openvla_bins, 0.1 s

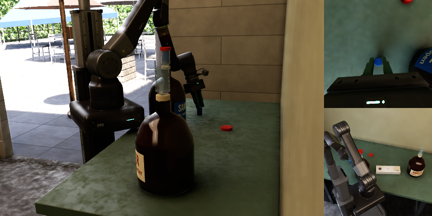R 184 -13 1570, 28 96 6, -63 23 -74, 24. Camera 1204, -4 -96 -27

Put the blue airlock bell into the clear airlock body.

128 127 128 128 128 128 1
